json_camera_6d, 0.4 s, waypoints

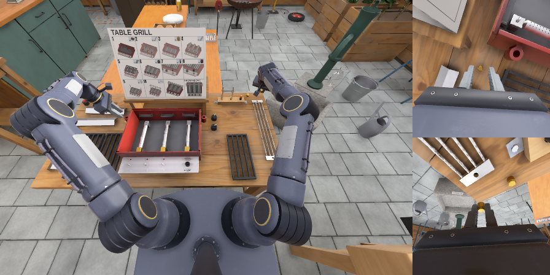R 348 -298 915, 25 8 97, -87 -42 26, 15. L -465 -130 783, 33 41 85, 27 82 -51, 31. Base. Camera 1504, 0 -53 -85
{"right": {"position": [0.348, -0.298, 0.915], "rotation": [-0.426, 0.904, 0.030, -0.870, -0.418, 0.259], "gripper": 0.015}, "left": {"position": [-0.465, -0.130, 0.783], "rotation": [0.905, -0.397, -0.156, 0.272, 0.819, -0.506], "gripper": 0.031}, "base": [0.000, 0.000, 0.000]}

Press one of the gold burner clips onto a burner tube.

{"right": {"position": [0.223, -0.276, 0.815], "rotation": [-0.427, 0.904, 0.027, -0.870, -0.419, 0.259], "gripper": 0.000}, "left": {"position": [-0.465, -0.130, 0.783], "rotation": [0.904, -0.397, -0.156, 0.272, 0.819, -0.506], "gripper": 0.031}, "base": [0.000, 0.000, 0.000]}
